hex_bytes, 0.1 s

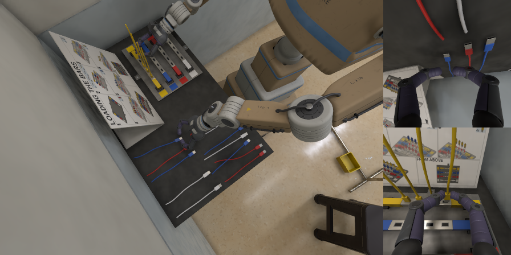R -223 789 534, -75 42 -51, -56 -1 83, 7, tips 0 -11 146, 0 12 146. L -47 827 167, -60 78 -18, 29 0 -96, 19, tips 0 18 130, 0 -17 131. Base. Camera 860, 0 97 25, 100 0 0

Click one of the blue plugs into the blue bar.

7FF7FD80B800800800FFF800800800800800800800800800800800800D9E800800800800800800800800800
